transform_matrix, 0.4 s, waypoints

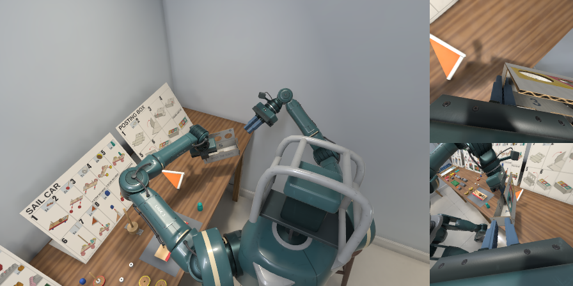R 542 -105 1020, -16 82 -55, 98 17 -4, 16. L 537 93 904, 26 -18 -95, -11 -98 16, 1. Base. Camera -194 277 1730, 68 -21 -70, -29 -96 0
right matrix: -0.064 0.984 -0.164 0.542 0.548 0.172 0.819 -0.105 0.834 -0.038 -0.550 1.020; gripper: 0.016
left matrix: 0.960 -0.106 0.258 0.537 -0.058 -0.981 -0.185 0.093 0.273 0.162 -0.948 0.904; gripper: 0.001
base: 0.000 0.000 0.000

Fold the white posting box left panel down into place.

right matrix: -0.064 0.984 -0.164 0.542 0.548 0.172 0.818 -0.104 0.834 -0.038 -0.551 1.020
left matrix: 0.957 0.175 0.233 0.547 0.194 -0.979 -0.059 0.082 0.217 0.102 -0.971 0.871; gripper: 0.000
